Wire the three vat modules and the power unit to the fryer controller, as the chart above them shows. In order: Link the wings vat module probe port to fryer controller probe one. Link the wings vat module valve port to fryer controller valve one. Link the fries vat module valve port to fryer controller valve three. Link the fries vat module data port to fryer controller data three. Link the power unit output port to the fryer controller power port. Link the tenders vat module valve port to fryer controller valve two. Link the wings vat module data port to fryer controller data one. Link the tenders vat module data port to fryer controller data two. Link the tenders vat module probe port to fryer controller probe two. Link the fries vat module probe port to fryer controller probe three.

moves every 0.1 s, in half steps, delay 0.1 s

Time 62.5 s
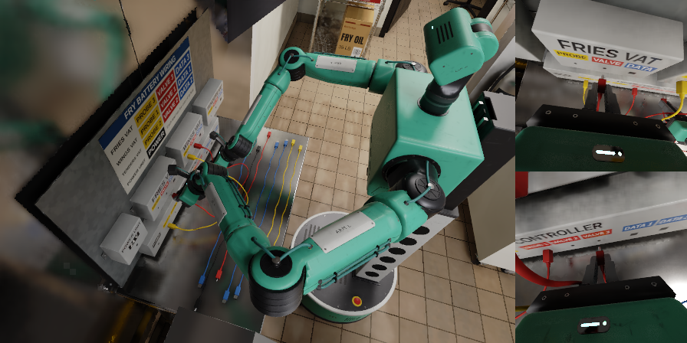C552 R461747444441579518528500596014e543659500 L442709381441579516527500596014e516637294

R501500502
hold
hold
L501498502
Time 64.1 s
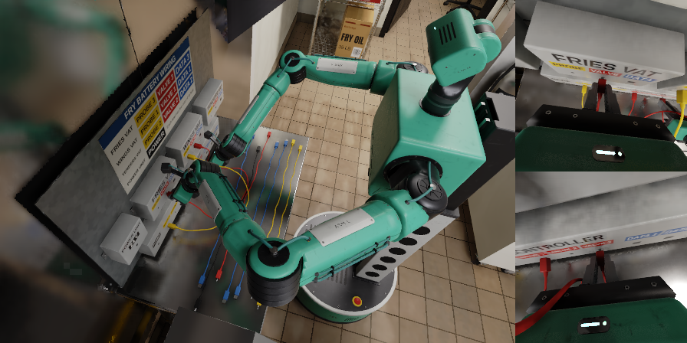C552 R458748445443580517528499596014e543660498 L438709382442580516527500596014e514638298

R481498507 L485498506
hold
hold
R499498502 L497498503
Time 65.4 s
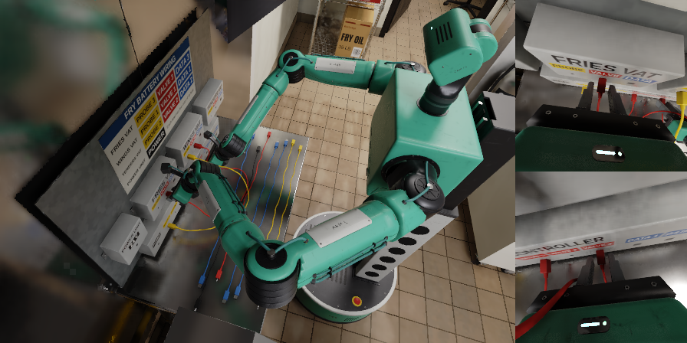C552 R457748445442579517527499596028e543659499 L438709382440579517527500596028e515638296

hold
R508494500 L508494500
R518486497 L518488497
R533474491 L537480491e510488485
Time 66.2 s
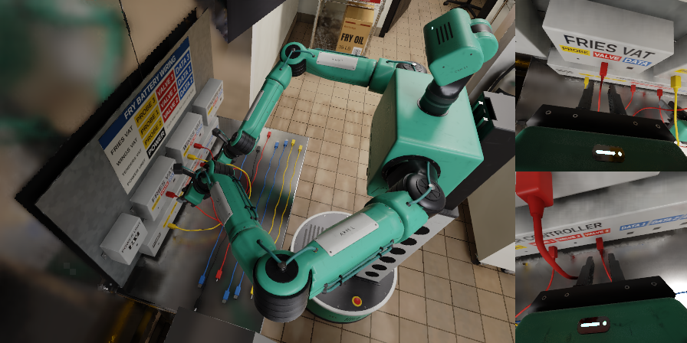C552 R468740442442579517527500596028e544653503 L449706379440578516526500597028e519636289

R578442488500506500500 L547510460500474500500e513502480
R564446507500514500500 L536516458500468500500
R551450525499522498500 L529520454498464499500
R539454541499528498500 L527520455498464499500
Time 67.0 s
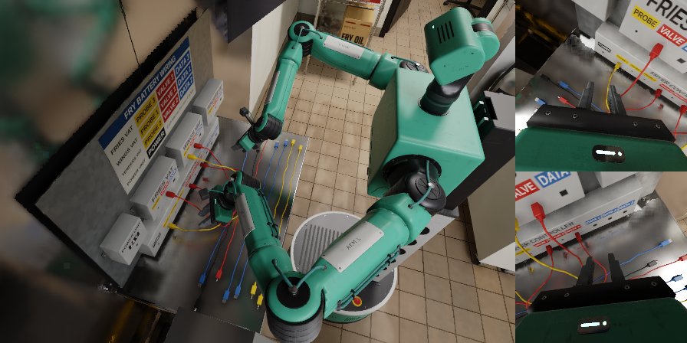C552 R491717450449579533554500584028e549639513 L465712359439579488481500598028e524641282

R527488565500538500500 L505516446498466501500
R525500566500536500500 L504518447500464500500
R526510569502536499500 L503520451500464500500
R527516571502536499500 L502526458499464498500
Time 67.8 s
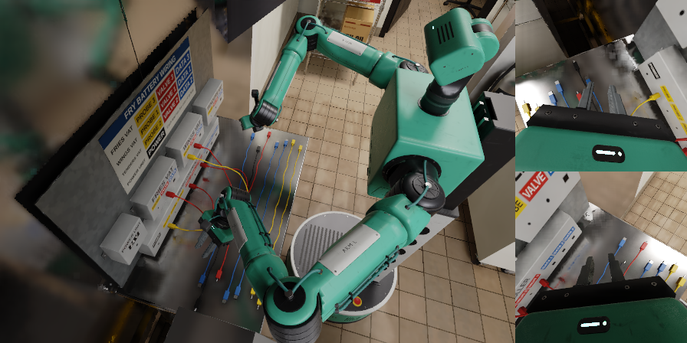C552 R502720480476579556592500540028e558642526 L466726338456578457430500572028e522647284

R515550546500536500500 L500546479500466500500
R514556540500534500500 L502546477500466500500
R513556538501534502500 L502546479500464500500e483526528
R515556537501536502500 L502546479500464500500e483522528
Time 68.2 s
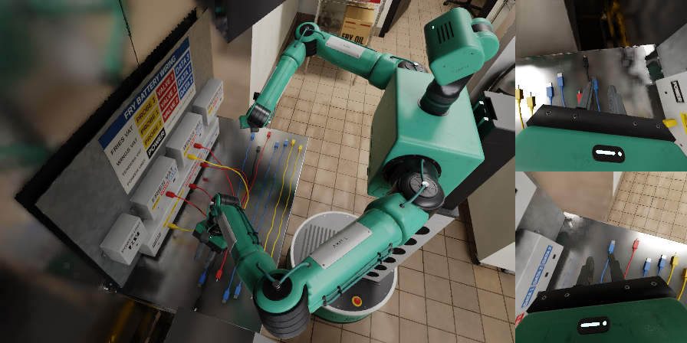C552 R505731490492579561599500514028e558651527 L466737332469579447413500550028e519653288

R515558537500536500500 L503542480500468500500
R512556536500534500500 L502534485500474500500
R511548532500530500500 L502522491500482500500
R511536524500522500500 L503510495500490500500
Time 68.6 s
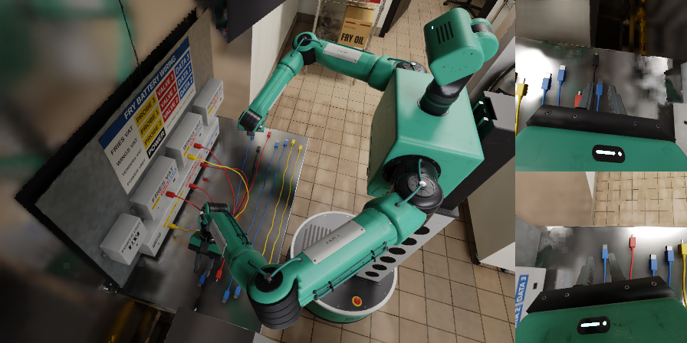C552 R507744498508579561599500487028e559660527 L465745329482579441404500529028e517658292

R506522515501514502500 L503502497
R504510507 L502498499
hold
hold
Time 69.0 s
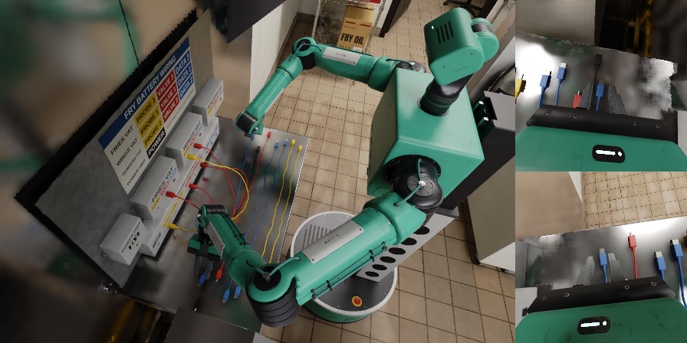C552 R508749501513579560598500478028e559662527 L465746328484579440404500527028e517658292

hold
hold
hold
R500496500
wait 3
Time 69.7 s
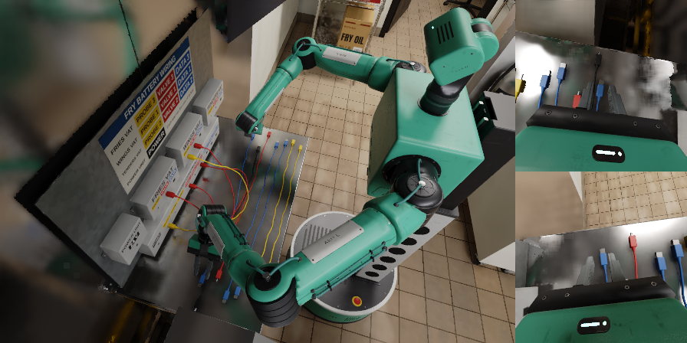C552 R508748501513579560598500478028e559662527 L465746328484579440404500527028e517658292

R506516505500502500500 L501514502
R506534507 L501532504500502500500
R506544507499502498500 L501542504
R506542505 L501540502
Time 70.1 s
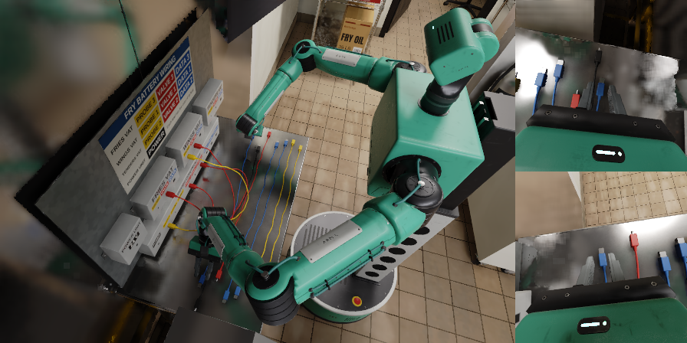C552 R509755502515579560597499477028e559665526 L465753328483579441404500527028e516661294

R504530501 L501528502
R502516501 L502516501
R502506501 Le495500510
hold
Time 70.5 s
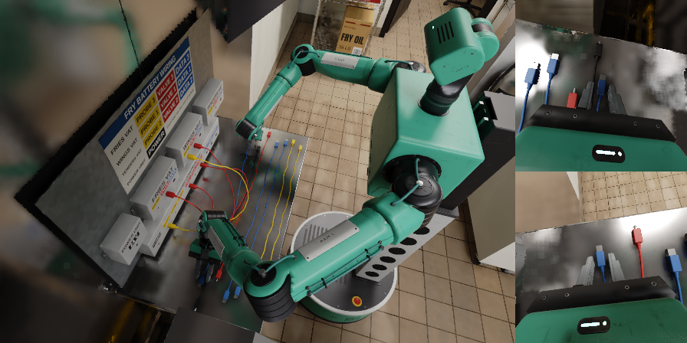C552 R509759502515579560597500477028e559668524 L465756328483578440404500527028e516663296

L502506501
hold
L502504501
L503500503
L504498507
hold
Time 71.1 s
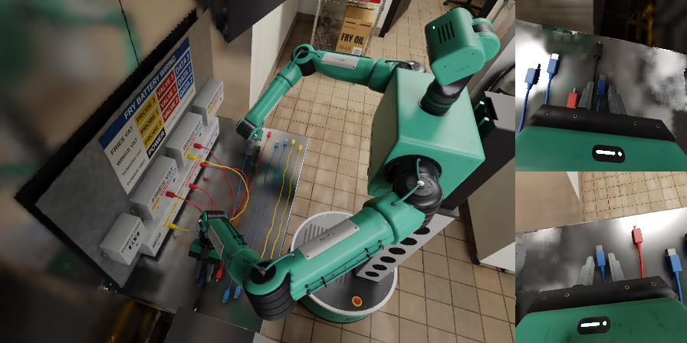C552 R509759502515579560597499477028e559668524 L465756329483578440404500528028e516663296

L503502503
L502502501502500499472
hold
hold
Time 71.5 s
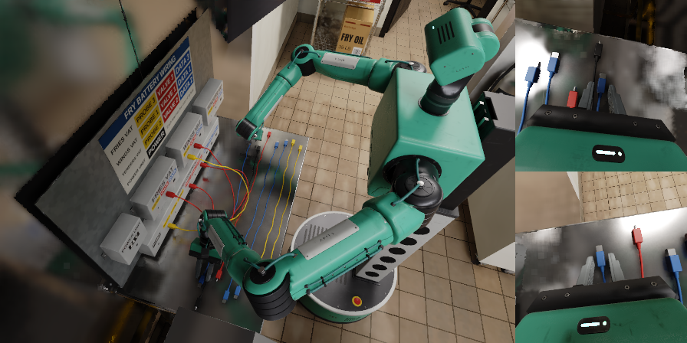C552 R509759502515579560597499477028e559668524 L465756329483579441404500527014e516663296

hold
hold
hold
R502502501498500501472
hold
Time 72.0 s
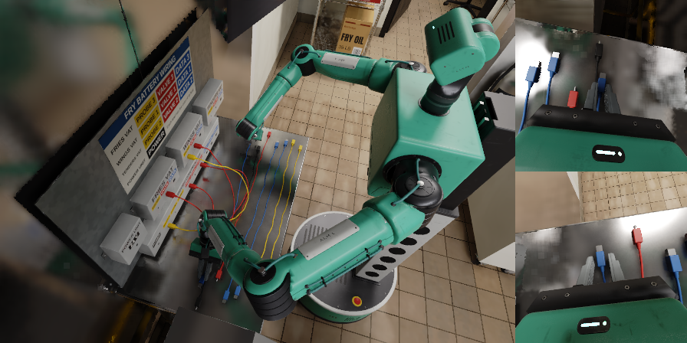C552 R509759502515579560597499477025e559668525 L465756329484579441404501527014e516663296

hold
hold
R502498499 L501496504
R501492498 L502488506
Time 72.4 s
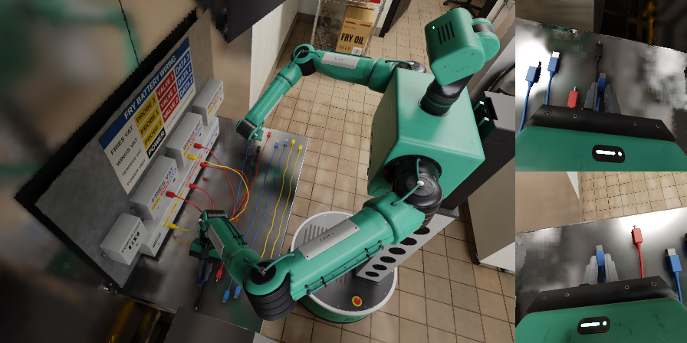C552 R509759502515579560597499477014e559668525 L465756330483579441404500527014e516663296

R498480494 L503476510501504502500
R497470490501496502500 L504460515501508502500
R493470490501490502500 L506452521500514500500
R488478493500484500500 L504450528500522500500
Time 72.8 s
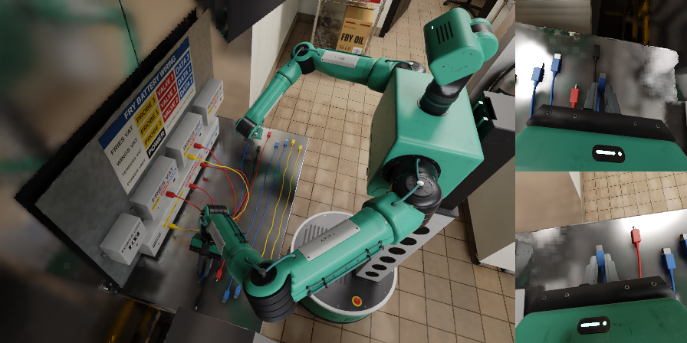C552 R508754500512579560598500480014e559665525 L465749333479579442406500534014e516660294

R482486495500478500500 L501450533498530501500e498472499
R480492495500472500500 L500450535498534501500e498468499
R477494494500470500500 L502450537500534500500e499474498
R477494494500470500500 L504452534500534500500e502474493
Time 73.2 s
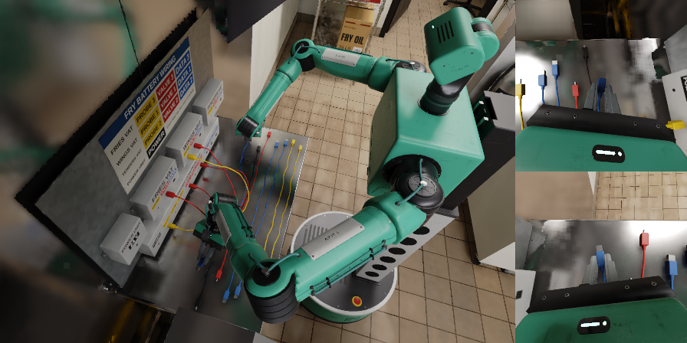C552 R503752499500579561600500500014e558662524 L465739340466579449417500556014e516653293

R477494494501470502500 L502452535500534500500
R477494494501470502500 L502452537500534500500
R477494494500470500500 L502450537500536500500
R480496495500470500500 L502452537500536500500
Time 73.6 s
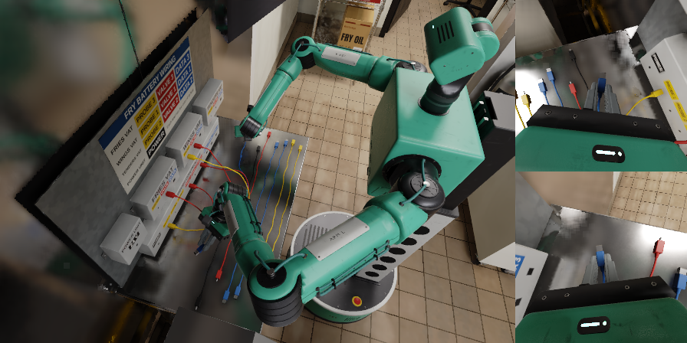C552 R497751497486579560597500523014e557659525 L465728348453579460435500576014e518648290

R479496493500470500500 L502452537500534500500
R477494494498470501500 L501454539501534502500e502474499
R477494494498470501500 L500458544501534502500
R479496493501470502500 L499466548500534500500
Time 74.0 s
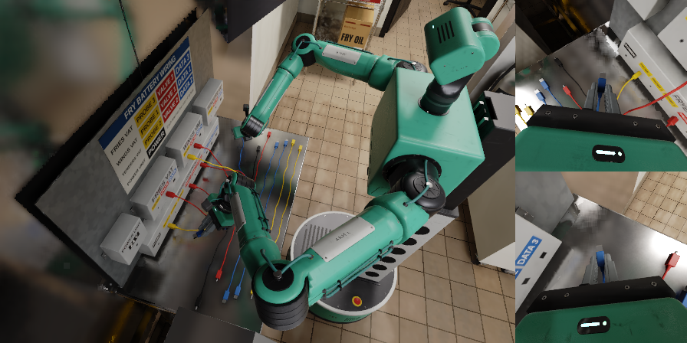C552 R492751496473579555589500545014e558657526 L465719357444578473457500590014e519642289

R479496492501470502500 L494472552500536500500
R479494492500470500500 L491476557500536500500
R479494492500470500500 L492480559502534499500
R479494492500470500500 L492480559502534499500e490486517
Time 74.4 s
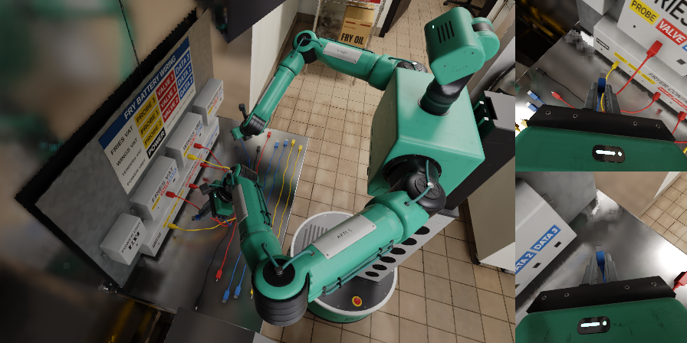C552 R487750494461579547577500564014e559655527 L463714369439579489483500598014e518640290

R479494493498470501500 L492480559500536500500e490484517
R479494493498470501500 L494480560500536500500e490488517
R479494492501470502500 L494482558501534502500e490494517
R480494489501470502500 L491482557501532502500e489492520
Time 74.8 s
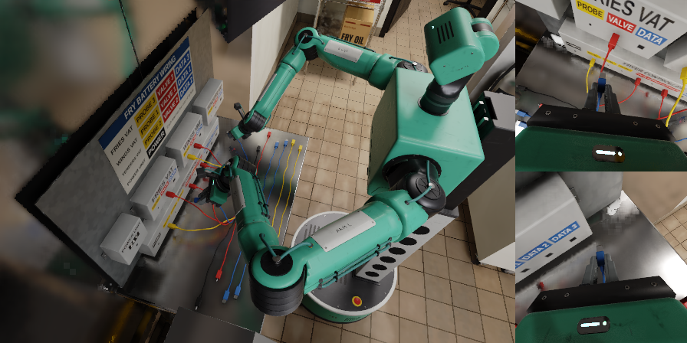C552 R482749492451579537560500580014e560652529 L461710382439579506510500600014e516637294

R481494491500470500500 L484484552502530499500e488492524
R481494491500470500500 L473490545502524499500
R481494491500472500500 L460496536500514500500
R483494492500474500500 L451502526500506500500
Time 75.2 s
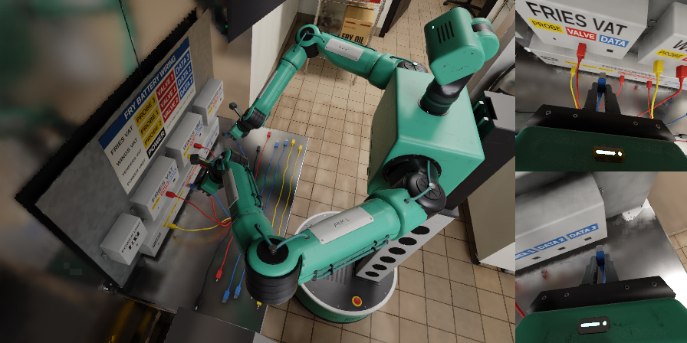C552 R477748490444579525540500592014e561650531 L454708392441579516527500596014e513636299

R486496494500478500500 L456504519
R492496494498484501500 L467504509
R497496497498490501500 L483502505
hold
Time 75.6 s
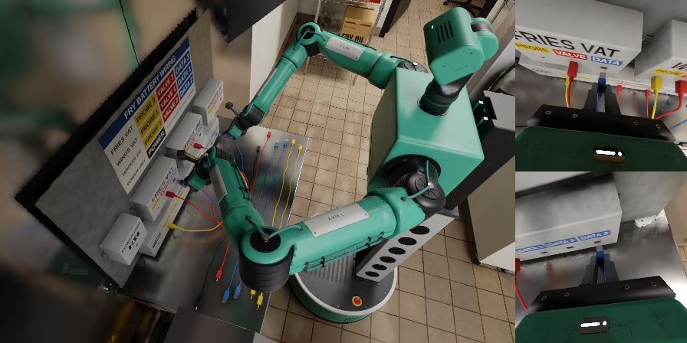C552 R475748489441579517528500596014e562649532 L446709395441579517528500596014e511638304

L502496499
hold
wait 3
R503498497
hold
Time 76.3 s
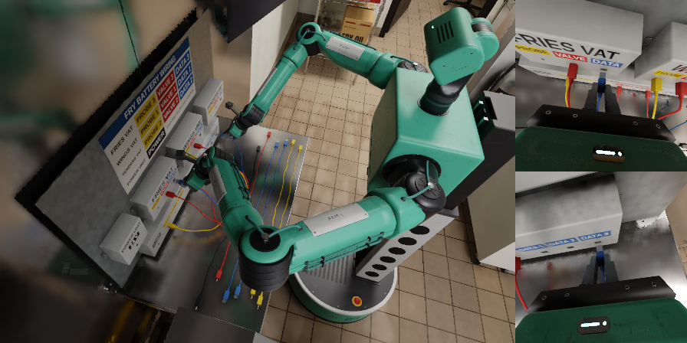C552 R475748489441579517528501596014e562649532 L446709395441579517528500596014e511638304

hold
hold
R500500500502500499500 L500498500e496496509
R496500501 L496498501499500502500
R492498502 L493498504
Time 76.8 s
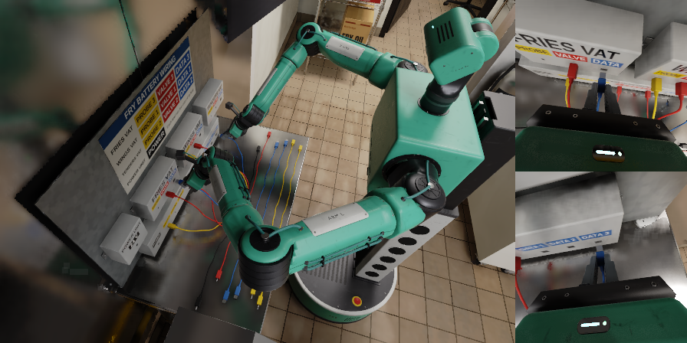C552 R474748488441579517528500596014e562649531 L446709395441579517528500596014e511637304

R493498504 L493500504
R493498504 L493498504
R494498502 L492498502
R492498502 L490500503
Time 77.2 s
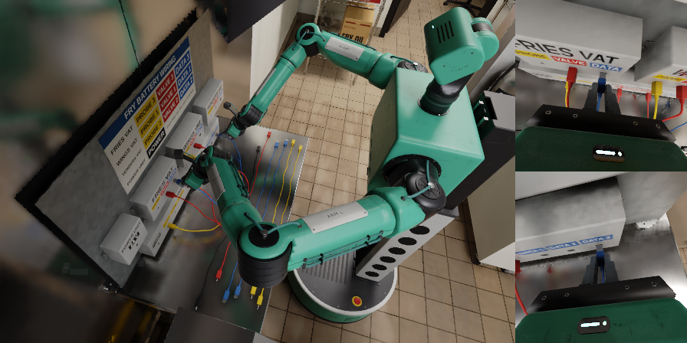C552 R472748489441579517528500596014e561650530 L444709396440579517528501596014e510637306

R491500505 L490500503
R489500505 L488500503
R488500503 L487500504
R488500503 L485500504
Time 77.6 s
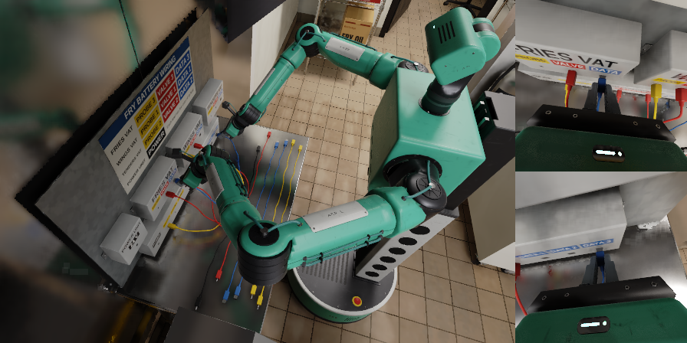C552 R471748490441579517528500596014e560650529 L443709396441579517528501596014e510637306

R485500504 L483500505
R483500505 L479500506
R481500507 L481500506
R483500505 L481500506
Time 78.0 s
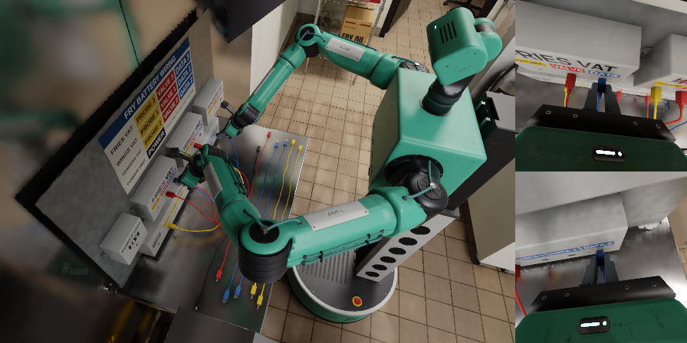C552 R470748490442580517528500596014e560650529 L442709396441579516528501596014e509637308

hold
hold
R496500501 L494500502
R506498498 L506498498
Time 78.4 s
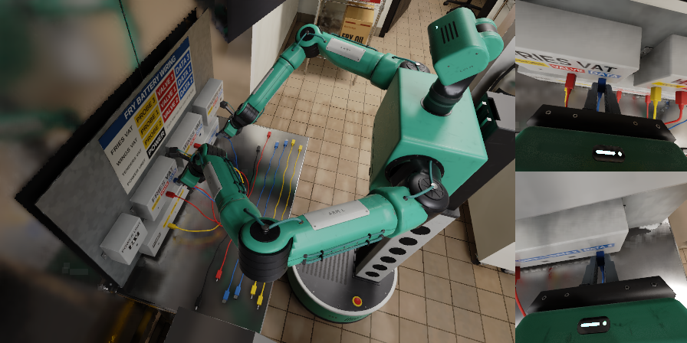C552 R470748490442580517528499596014e560650528 L442709396442580516527501596014e509637308

R508498498 L508496498e503494495
R508498498e497496497
hold
hold
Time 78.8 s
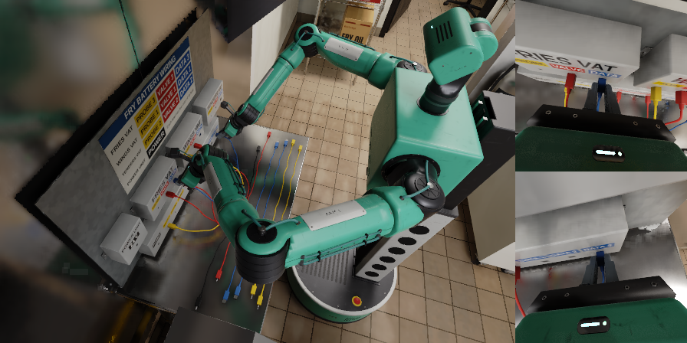C552 R470748490441579517528500596014e560649529 L442709396441579517528501596014e510636307

R506498498500500500514 L506496498500500500514
hold
hold
hold
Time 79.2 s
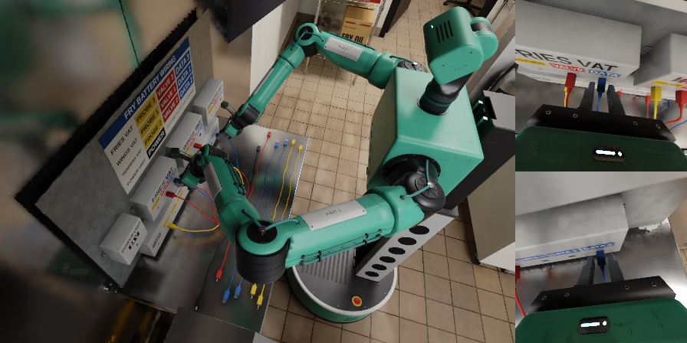C552 R470748490441579517528500596028e560649529 L442709396441579517528501596028e510636306

R502498499
R508494498 L508494500
R518486497 L518488497
R535472492 L537480490
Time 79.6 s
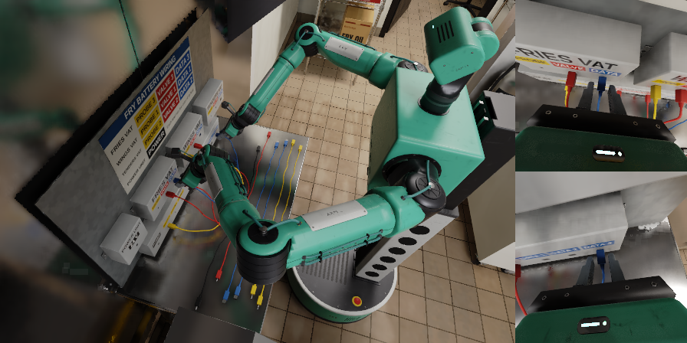C552 R471747489441579517528500596028e561648530 L443708396441579517528501596028e510636305

R552460485 L557476482
R567450481 L572468475
R577444478 L577460472e524482460
R581438477 L568442468e528470461
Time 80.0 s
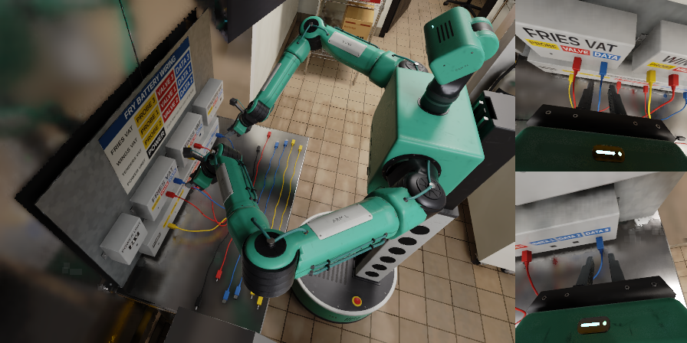C552 R483738486441579517528500596028e567642536 L456702392440579517528500596028e515633296

R576430480 L555424468e533466455
R559420489 L547412468e534466459
R544410496 L543406467498500501500e536466458
R530400504e537434514 L541406468e535468463
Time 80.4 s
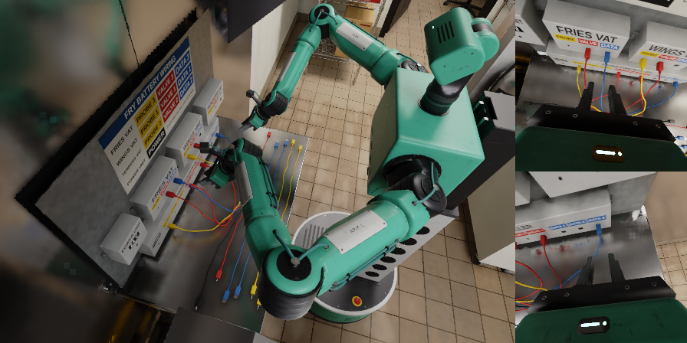C552 R498722482441579517528500596028e575631542 L468686385440578517528500596028e523625286

R521394508e541432511 L537414471e532472468
R519392509e543436511 L529432477e525478478
R519392509 L518454484
R517392510 L510474493
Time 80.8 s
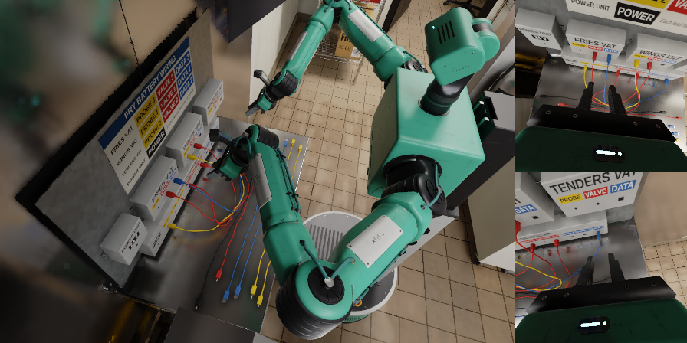C552 R502702484441579517528500596028e583620544 L475671379440578517528501596028e529621281

R517394510
R517398508e545452504
R517406508
R514428504
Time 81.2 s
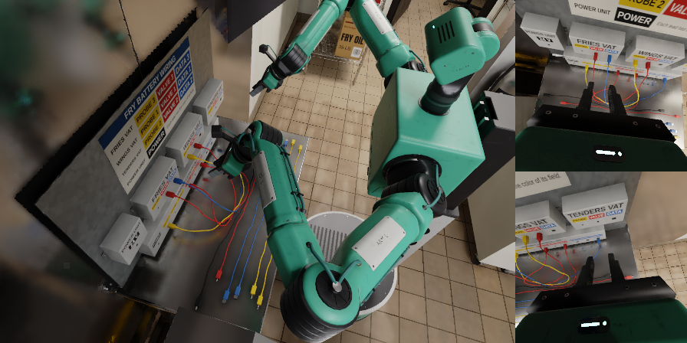C552 R506676486441579517528500596028e596607547 L476668379441579517528501596028e530621280

R509454504
R503478503
R501492502
hold
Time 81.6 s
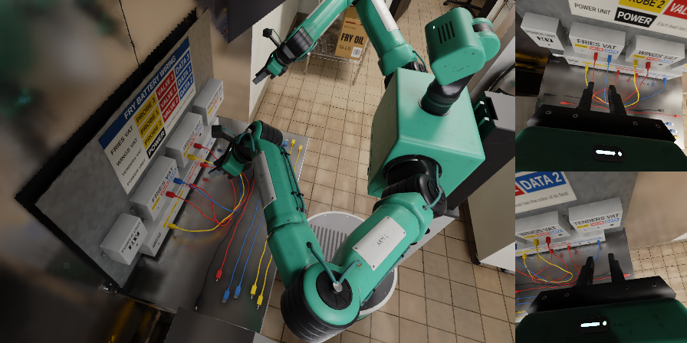C552 R507668487441579517528500596028e599605547 L476667379440579517528501596028e530621280

hold
B500500501
B501502508
B501505520
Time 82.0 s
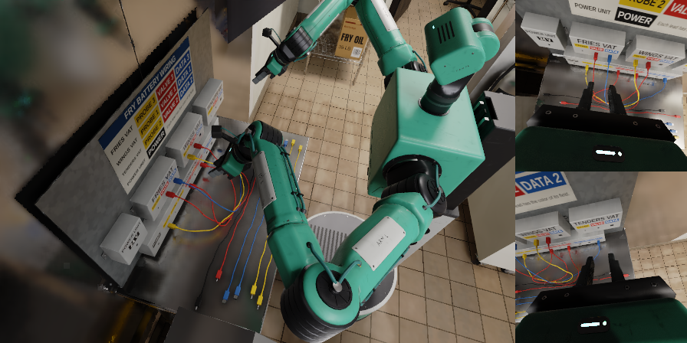C552 R506667485441579517527500596028e597605546 L476667377440579516527501596028e531621278

B502509534
R500498494502498500500 B503513547
B504516558
B504517565
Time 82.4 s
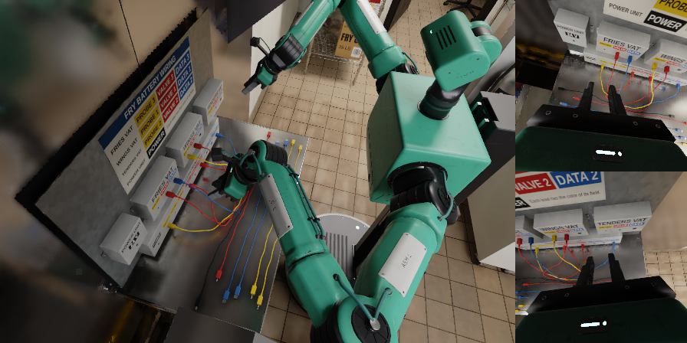C552 R493668462439579508513499599028e575605535 L478668350439579508513501599028e546621260

B503519570
B503519571
R506496500 B504518570
B504517565
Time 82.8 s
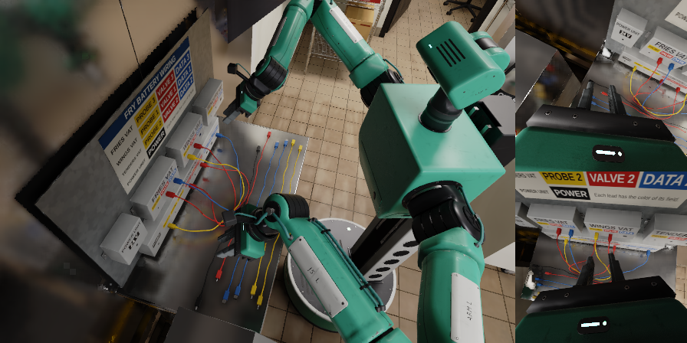C552 R480667422439579495491499600028e544605511 L489667310438579495492501600028e575621237

B503515557
B502512546
B502509533
B501505518
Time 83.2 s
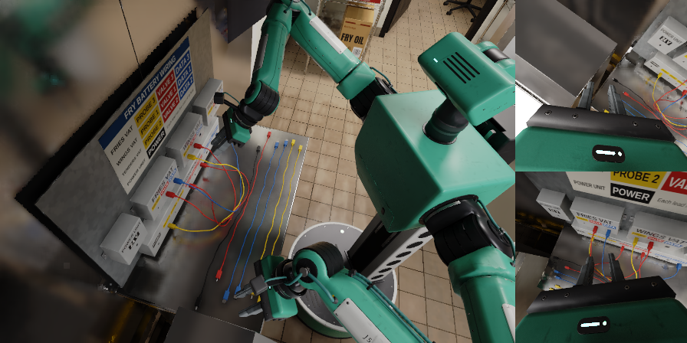C552 R476667394440579487477499597028e526605491 L501668284440579486478500598028e596621225

hold
hold
hold
hold
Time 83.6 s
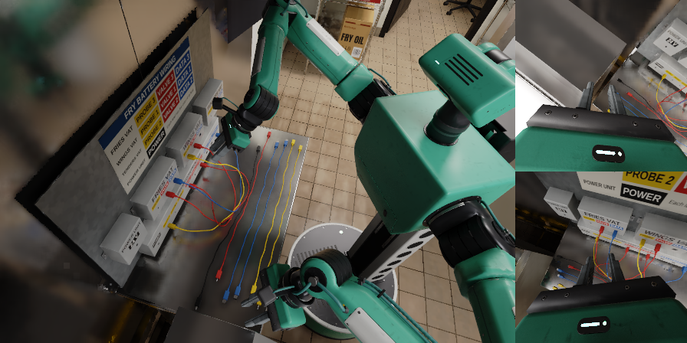C552 R475668393440579486476499597028e525605490 L502667283440579485477501597028e598621224

hold
R506504510500506500500 L494498507500496500500
R510512525500512500500 L484498517500494500500
R516522545500522500500 L469498527500488500500
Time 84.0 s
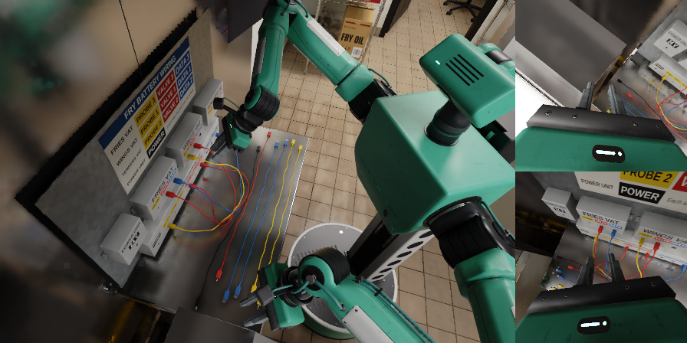C552 R476669395440579489480499598028e526605491 L500668284441579484474501597028e595620225

R523530557500530500500 L457498535500482500500
R527536566500534500500 L451498542500480500500
R529538569500536500500 L449498541500480500500e421478553
R529538569500536500500 L449498541500480502500e425480556
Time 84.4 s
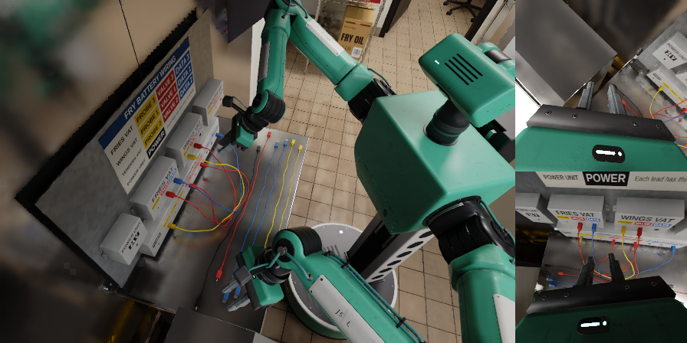C552 R481676407439579502502499600028e527608494 L490668291443579477462501593028e582616232

R531538569500538500500 L451500540500480502500e426488558
R533538570500538500500 L454512536500480500500e431498555
R531538569500536500500 L460524527500480500500e441506549
R531538567500536500500e505540524 L467540519500482502500e449514541
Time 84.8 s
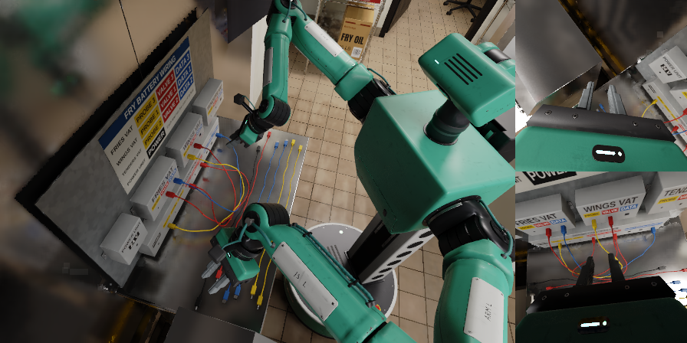C552 R488686424442579520533500594028e530614501 L478670300448579467446501584028e564614247

R531538567502538500500e504546526 L472552512500482502500e453524534
R531538567502538500500 L478560507502482500500e457530533
R533538568500536500500 L478564505502482500500e459534531
R533536566500536500500 L480564505500482500500e461536532
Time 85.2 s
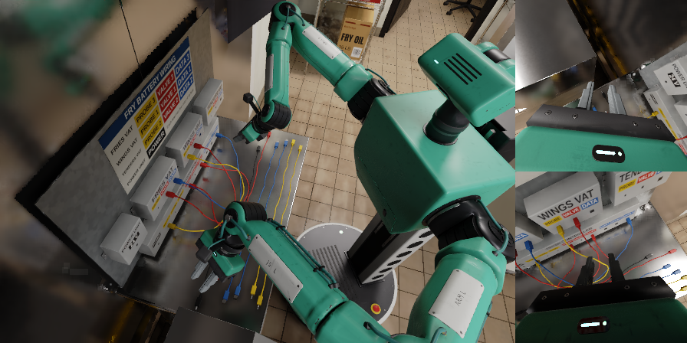C552 R494694439450579536558500581028e532622508 L472683302453579460435500576028e554619254

R535538566500538500500 L480564505500484500500e460538536
R533538566500538500500 L478562505500484502500
R533538566500536500500 L480564505500482502500
R533536566502536500500 L480566505500482500500
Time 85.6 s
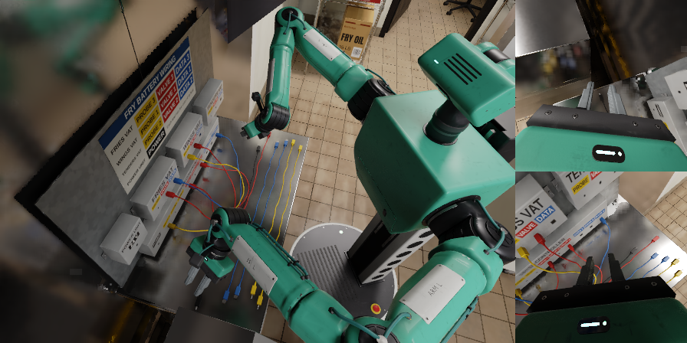C552 R501703454462579548579500562028e538630514 L466698303459579453425501566028e546628262

R534538564500538500500 L480562505502482500500e468540540
R533542559500538500500e528540527 L482562506502482500500
R530546555500536500500e522542518 L487564509500482500500
R524554545500536500500 L496568509500482500500
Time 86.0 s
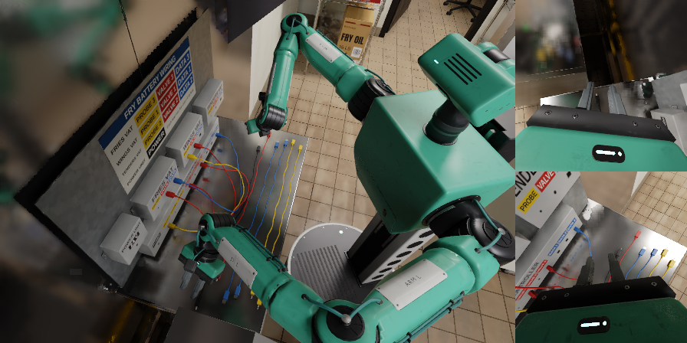C552 R508712466475579556592500540028e543636519 L462711305465579449418500557028e541634268

R519562531500538500500 L502566511500484502500
R517568523500538500500 L508566510500484502500
R514572520500536500500e480530489 L510568511502482500500
R514572520500536500500e480532489 L509566513502482500500
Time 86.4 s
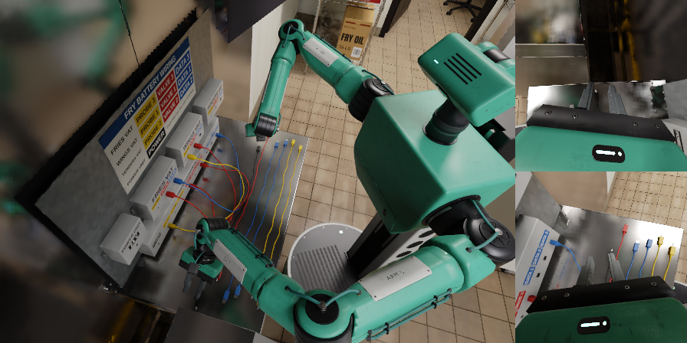C552 R512728474494579561600500509028e542644519 L462728307473579444410500543028e536648277

R514574518500536500500 L511566515500482500500
R512570517500534500500 L511564515500484500500
R513564515500532500500 L510560511500486500500e491544537
R510546511498524501500 L507542506500488500500
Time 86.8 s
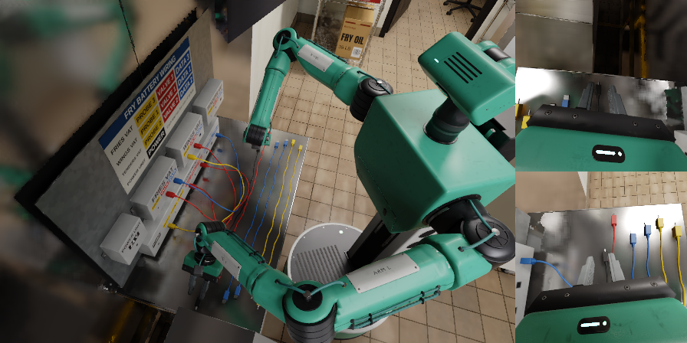C552 R514744479511578561598500482028e538650517 L464742310481579441405500532028e534658285

R507530506498514501500e500524498 L507526506500492500500
R504512501500508500500e500516500 L506510501
R504502499500502500500
hold
